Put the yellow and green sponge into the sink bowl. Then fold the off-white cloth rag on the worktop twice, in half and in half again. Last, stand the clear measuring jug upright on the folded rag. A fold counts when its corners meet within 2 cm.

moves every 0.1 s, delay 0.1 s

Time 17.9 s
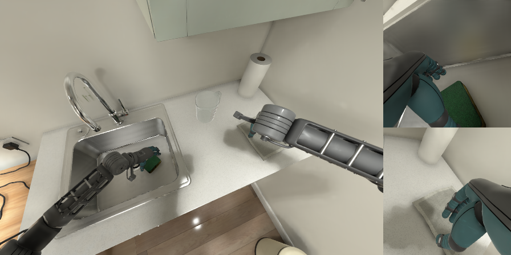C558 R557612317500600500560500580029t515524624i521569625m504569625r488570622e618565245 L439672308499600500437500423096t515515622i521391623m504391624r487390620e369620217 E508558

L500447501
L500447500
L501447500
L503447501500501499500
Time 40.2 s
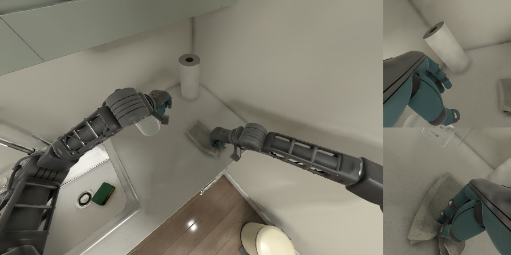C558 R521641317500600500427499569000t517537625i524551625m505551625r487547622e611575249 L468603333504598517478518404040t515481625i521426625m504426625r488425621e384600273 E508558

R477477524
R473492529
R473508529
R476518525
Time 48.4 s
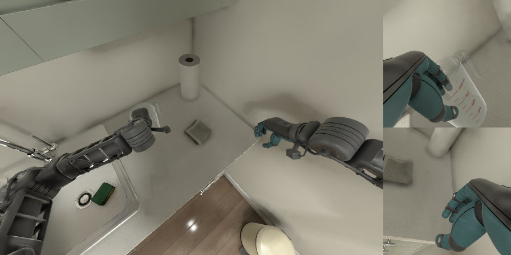C558 R561613307500600500471500596030t515524624i521569625m504569625r487570622e630567216 L445623333489596527536529411025t515473625i521433625m504433625r488432621e377607264 E508558

Lt500495500i500505500m500505500r500505500
Lt500495500i500505500m500505500r500505500
Lt500495500i500506500m500505500r500505500
Lt500495500i500506500m500505500r500505500
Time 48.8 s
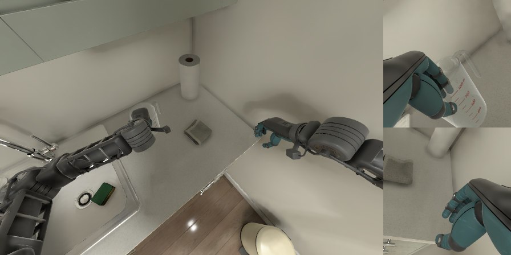C558 R561613307500600500471500596030t515524624i521569625m504569625r487570622e630567216 L445623333489596527536529411015t515468625i521438626m504438626r488438621e377607264 E508558

Lt500495500i500506500m500506500r500505500
Lt500494500i500506500m500506500r500505500
Lt500498500i500506500m500506500r500505500
Lt500495498i500504498m500501499r500503500
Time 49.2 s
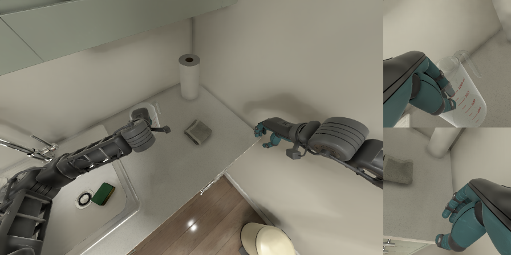C558 R561613307500600500471500596030t515524624i521569625m504569625r487570622e630567216 L445623333489596527536529411003t515463625i521445626m504445626r487444622e377607264 E508558

Lt501487495i499508496m500501498r500502499
Lt502478491i499511494m500503497r500503499
Lt502477491i499512495
Lt502479491i499513495m500504498
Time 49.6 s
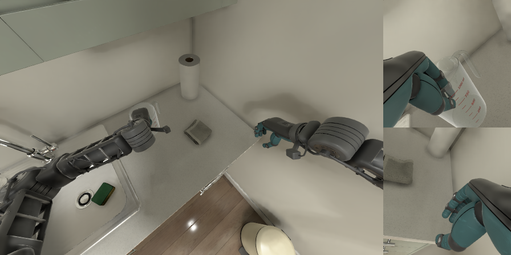C558 R561613307500600500471500596030t515524624i521569625m504569625r487570622e630567216 L445623333489596527536529411000t515461624i521446625m504447624r487445622e377607264 E508558

Lr501504498
Li499514494r501505498
hold
hold
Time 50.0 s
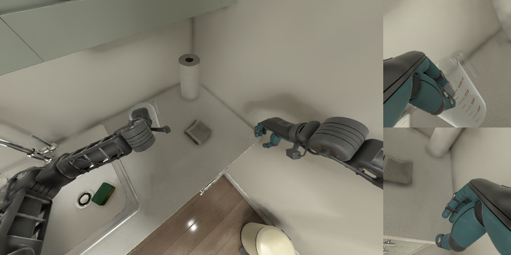C558 R561613307500600500471500596030t515524624i521569625m504569625r487570622e630567216 L445623333489596527536529411000t516461624i522446626m504448624r487446622e377607264 E508558

hold
hold
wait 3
L500495500
L500485500e501493505
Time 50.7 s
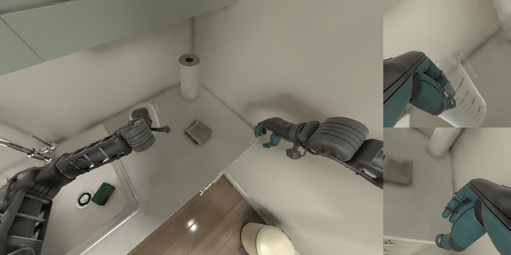C558 R561613307500600500471500596030t515524624i521569625m504569625r487570622e630567216 L445623333489596527536529411000t516461624i522446626m504448624r487446622e377607264 E508558

L500474500t500480492e502490508
L499465501e504488511
L500466501e505490511
L500472500e505491509
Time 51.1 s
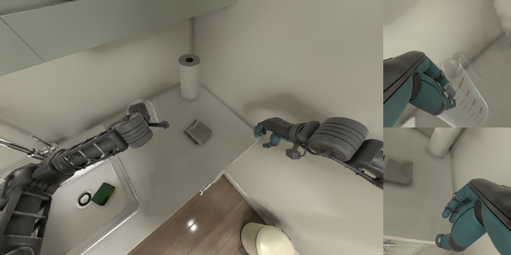C558 R568613306500600500471500596030t515524624i521569625m504569625r487570622e636566215 L452613333490596527535529411000t516461624i522446626m504448624r487446622e385603267 E508558

L500482500
L500491500
hold
hold
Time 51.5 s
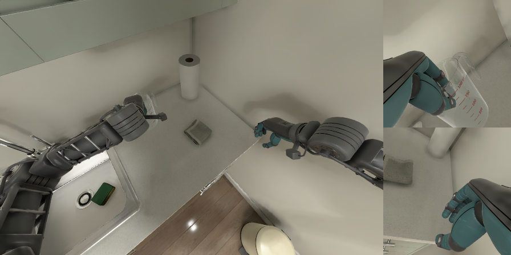C558 R568613306500600500471500596030t515524624i521569625m504569625r487570622e636566215 L452605333490596527535529411000t516461624i522446626m504448624r487446622e386601270 E508558

hold
L509500499501502501500
L519500497501505501500
L531499494501510500500
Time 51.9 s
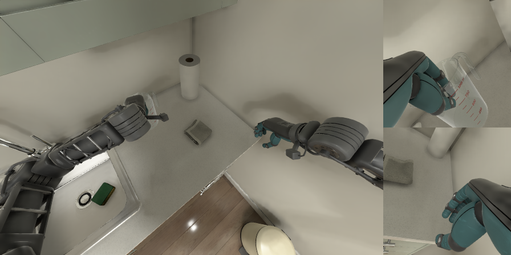C558 R568613306500600500471500596030t515524624i521569625m504569625r487570622e637566215 L456605333490596528532530410000t516461624i522446626m504448624r487446622e388601271 E508558

L540499493501513500500
L546499492502514500500
L549500492502515500500e524502514
L549500491501515500500e524501514
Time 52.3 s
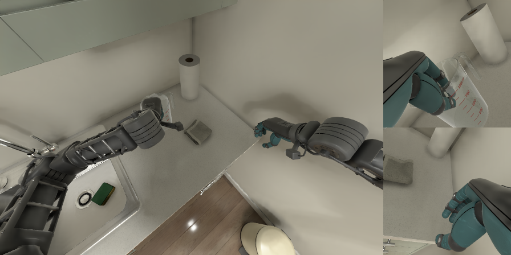C558 R568613306500600500471500596030t515524624i521569625m504569625r487570622e636566215 L472605330495595531517531406000t516461624i522446626m504448624r487446622e395603275 E508558

L549499491501516501500t499480492i498514494m501503499r501505498e526502513
L550499491502516500500e527504511
L549499492502515500500e526502510
L547501492501515500500e525501509
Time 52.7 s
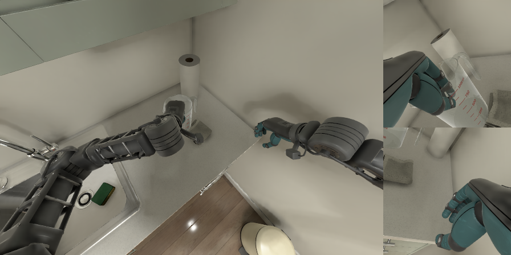C558 R568613306500600500471500596030t515524624i521569625m504569625r487570622e636566215 L493605326501594533495533406000t516461624i522446626m504448624r488446622e406604280 E508558

L544504492501514500500e523501507
L532513494501510500500
L518521497501506500500
L507523498
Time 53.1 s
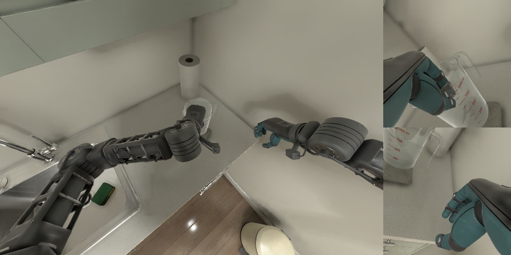C558 R568613306500600500471500596030t515524624i521569625m504569625r487570622e636566215 L509610324506594533478534408000t516461624i522446626m505448624r488446622e415607282 E508558

L502519499
L500515500
L499512501
L500507500
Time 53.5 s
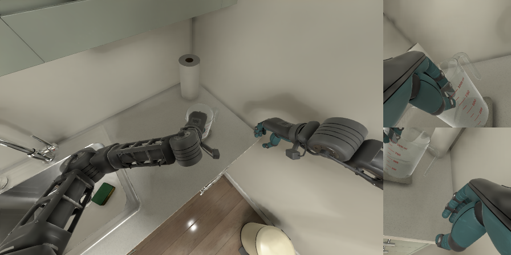C558 R568613306500600500471500596030t515524624i521569625m504569625r487570622e636566215 L510617323507594533477534409000t516461624i522446626m505448624r488446622e415609281 E508558

L500502500
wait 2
Lt499485495i498511496m500502499
Lt499495499i499504499m500501500r500501499
Lt500501500i500499500m500499500r500499500
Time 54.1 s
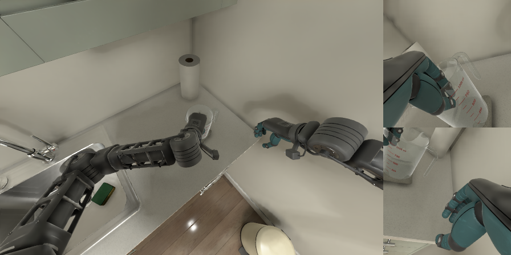C558 R568613306500600500471500596030t515524624i521569625m504569625r487570622e636566215 L510618323507594533478534409000t516461624i521446626m504448624r488447622e414610280 E508558

Lt500503500i501497500m500497500r500496500
Lt500505500i501495500m500495500r500495500
Lt500517499i500484499m500485500r500488499
Li500483499m500485500r500483500
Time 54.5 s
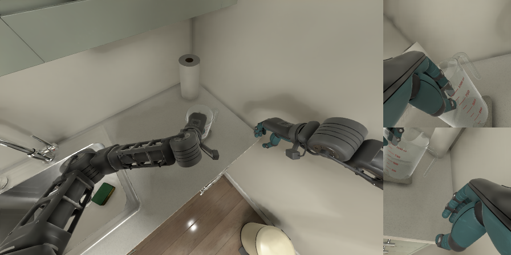C558 R568613306500600500471500596030t515524624i521569625m504569625r487570622e636566215 L510618323507594533478534409009t516466625i522441626m504444625r488442622e414610280 E508558

Lt499511500i500488500m500486501
Li500496500
hold
hold
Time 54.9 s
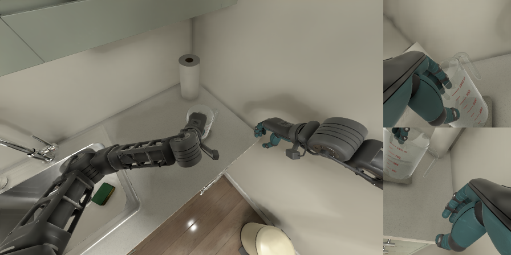C558 R568613306500600500471500596030t515524624i521569625m504569625r487570622e636566215 L510618323507594533478534409038t515480625i522427625m504427626r488426622e414610280 E508558

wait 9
L500499500
L500493500
L500485500
L500477500
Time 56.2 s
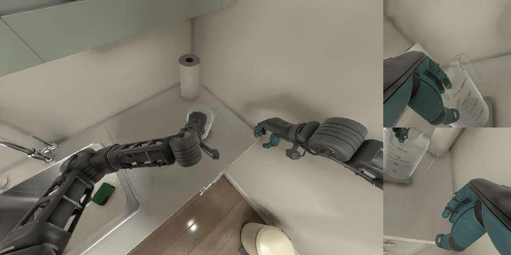C558 R568613306500600500471500596030t515524624i521569625m504569625r487570622e636566215 L510615323507594533478534409038t515480625i522427625m504427626r488426622e415609281 E508558

L500473499e504487509
L501471492
L502473484
L503479474
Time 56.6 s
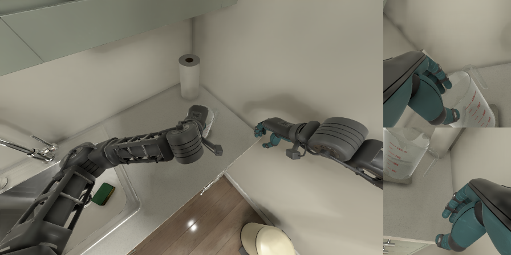C558 R568613306500600500471500596030t515524624i521569625m504569625r487570622e636566215 L510603320507594533477534409038t515480625i522427625m504427626r488426622e418604284 E508558

L503487469
L503492473
L503495482
L502498491
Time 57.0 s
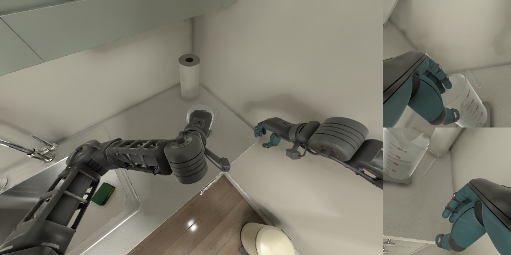C558 R568613306500600500471500596030t515524624i521569625m504569625r487570622e636566215 L511599309507594534478534409038t515480625i521427625m504427626r488426622e422604285 E508558

hold
hold
L499500500
hold
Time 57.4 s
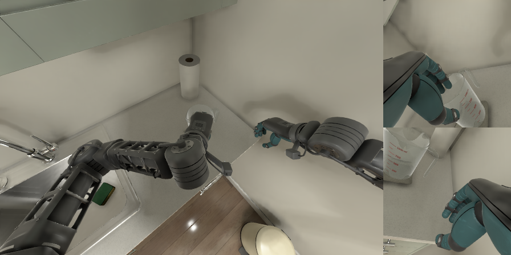C558 R568613306500600500471500596030t515524624i521569625m504569625r487570622e636566215 L512599309507594533478534409038t515480625i521427625m504427626r488426622e423604285 E508558

hold
hold
hold
hold
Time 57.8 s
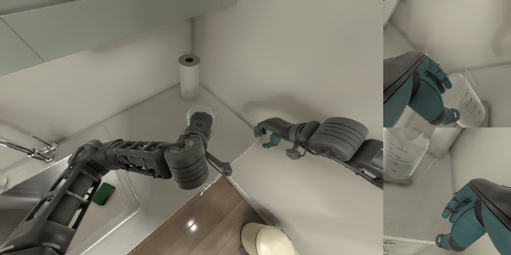C558 R568613306500600500471500596030t515524624i521569625m504569625r487570622e636566215 L511599309507594533478534409038t515480625i521427625m504427626r488426622e423604285 E508558

hold
hold
hold
hold
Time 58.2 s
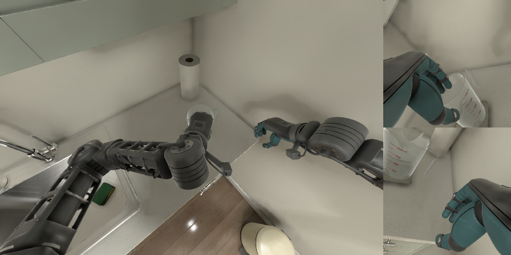C558 R568613306500600500471500596030t515524624i521569625m504569625r487570622e636566215 L511599309507594533478534409038t515480625i521427625m504427626r488426622e423604285 E508558

done
